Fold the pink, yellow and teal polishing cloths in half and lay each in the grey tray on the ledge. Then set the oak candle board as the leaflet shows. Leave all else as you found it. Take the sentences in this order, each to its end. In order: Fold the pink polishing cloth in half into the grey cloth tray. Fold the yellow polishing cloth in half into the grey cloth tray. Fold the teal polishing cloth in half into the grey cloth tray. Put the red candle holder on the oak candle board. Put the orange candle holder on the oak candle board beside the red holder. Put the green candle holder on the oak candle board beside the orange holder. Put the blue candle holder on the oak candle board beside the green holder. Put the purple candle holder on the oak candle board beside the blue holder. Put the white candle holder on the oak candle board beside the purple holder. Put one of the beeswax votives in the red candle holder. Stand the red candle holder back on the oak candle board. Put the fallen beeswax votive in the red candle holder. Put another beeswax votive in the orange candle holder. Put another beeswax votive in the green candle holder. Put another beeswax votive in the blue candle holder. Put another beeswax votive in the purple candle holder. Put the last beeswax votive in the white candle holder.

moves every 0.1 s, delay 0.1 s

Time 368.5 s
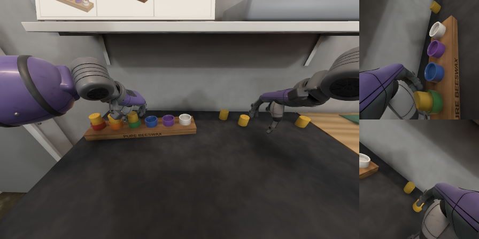C535 R567558333500600508492492599065t515506624i524587625m506586625r490541566e620525249 L453563349463588530438501422051t515486624i524421625m506420626r490459561e394522273 E500535

Lr500500504
hold
hold
L500497500
L500494500
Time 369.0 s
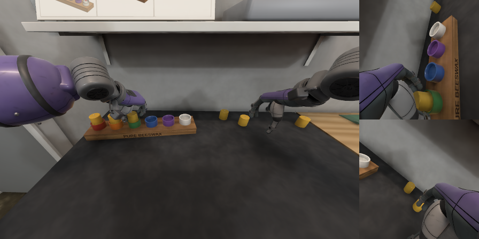C535 R567558333500600508492492599065t515506624i524587625m507586625r490541566e620525249 L453563349463588530438501422052t515487624i524420625m506420626r490460566e394522273 E500535

L500490500
L500488500
L500486500
L501485500
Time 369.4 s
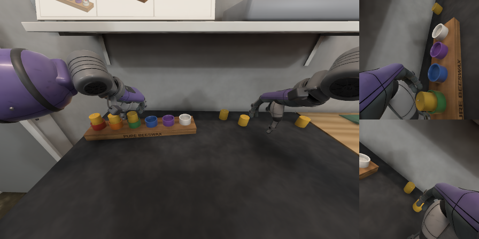C535 R567558333500600508492492599065t515506624i524587625m506586625r490541566e620525249 L453559349463588530438501422052t515487624i524420625m506420626r490460566e394520273 E500535

L500487500
L500491500
L500495500
hold
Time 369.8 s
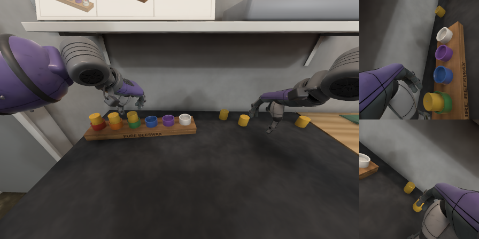C535 R567558333500600508492492599065t515506624i524587625m507586625r490541566e619525249 L453554349463588530438500422052t515487624i524420625m506420626r490460566e394519273 E500535

hold
hold
R497500505t500506500i500494500m500495500 L496499494499498499500
R494501511501500500500 L492497486498497498500e491496489
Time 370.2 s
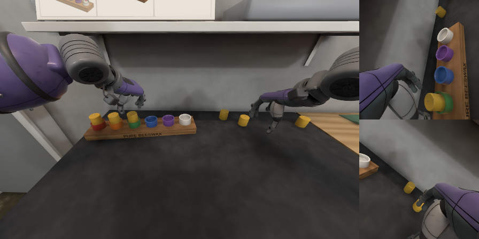C535 R567558333500600508492492599065t515507624i524587625m506586625r490541566e619525249 L453554349463588529438500421052t515487624i524420625m506420626r490460566e395518273 E500535

R490501517502501500500t500506500i500494500m500495500 L486496477498495497500
R488502521t501500500i500499500m500499500 L483495471497493496500
R487501523502501500500t500505500i500497500m500498500 L480495470497493495500
R486502523502501500500t500501500i500498500m500498500 L478495471497492494500
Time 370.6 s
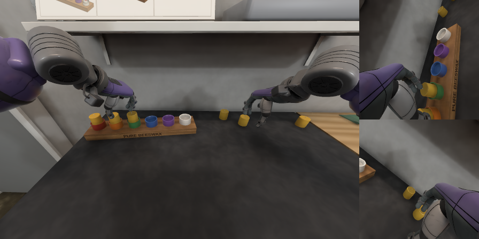C535 R563559341500599510493490599054t515512624i524581625m506581625r490541566e617524255 L447552338466591523445501417052t515487624i524420625m506420626r490460566e389518266 E500535

R487501524502501500500t500503500 L474496474498491493500
R488502524502502501500t500508500i499495500m500495500r500500498e486496521 L470497478499490491500
R489502524502502500500t500502500i500499500m500499500r500499500 L466498481500490490500e481508461
R490502525502502500500t500499500i500501500r500500501 L464498483502490489500
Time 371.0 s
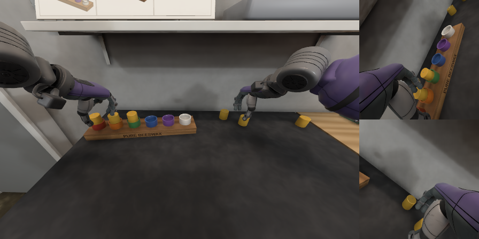C535 R558559351499599512495488599045t515518624i523577625m506578625r490541565e611523264 L435550327474595518457505410052t515487624i524420625m506420626r490460566e381520253 E500535

R491502525 L465498485502490489500
R493504526501502500500 L464499485502490489500
R494504526502502500500 L464499485502490489500
R494505525502502500500 L465499484502490489500
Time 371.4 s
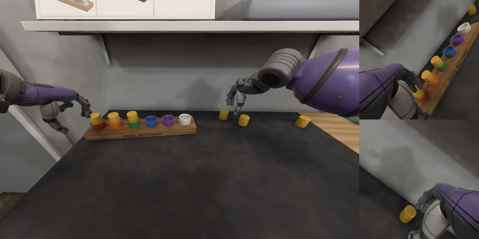C535 R554560362500599514498486599049t515515624i524579625m506579625r490540566e604523272 L421549320488597518472514405052t515487624i524420625m506420626r490460566e374526235 E500535

R495506523501502500500 L468499485501491490500
R496507520 L471499488501492491500
R498508513 L478499491501493493500
R500508506 L485499493501495495500
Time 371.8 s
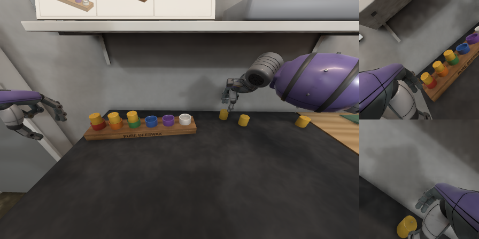C535 R552563371500599515500485599049t515515624i524579625m506579625r490540566e598524279 L408549315499598520487520403052t515487624i524420625m506420626r490460566e372531220 E500535

R501505502 L493499496
L498500499
hold
R500500500
hold
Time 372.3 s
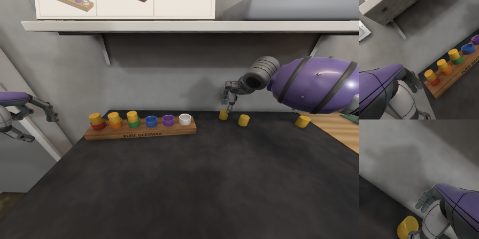C535 R552565372500599515500485599049t515515624i524579625m506579625r490540566e597525280 L405549313502598520491521403052t515487624i524420625m506420626r490460566e373532215 E500535

R500503500
R500506500
R500510500
R500512500
R500514500
